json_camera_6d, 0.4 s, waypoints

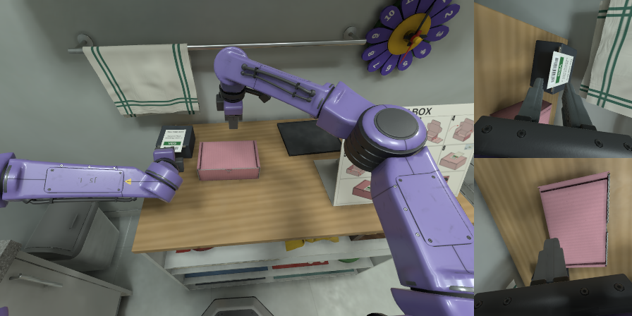R -12 -107 645, 0 51 86, 4 86 -51, 0. L -211 -6 628, -22 -29 93, 0 -96 -30, 30. Base. Camera 1441, 0 -65 -76
{"right": {"position": [-0.012, -0.107, 0.645], "rotation": [0.999, -0.033, 0.025, 0.041, 0.859, -0.510], "gripper": 0.000}, "left": {"position": [-0.211, -0.006, 0.628], "rotation": [-0.975, 0.071, -0.213, -0.005, -0.955, -0.296], "gripper": 0.030}, "base": [0.000, 0.000, 0.000]}

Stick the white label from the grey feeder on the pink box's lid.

{"right": {"position": [-0.012, -0.106, 0.645], "rotation": [0.999, -0.033, 0.025, 0.041, 0.859, -0.510], "gripper": 0.000}, "left": {"position": [-0.224, -0.016, 0.681], "rotation": [-0.972, 0.142, -0.189, -0.009, -0.819, -0.574], "gripper": 0.030}, "base": [0.000, 0.000, 0.000]}
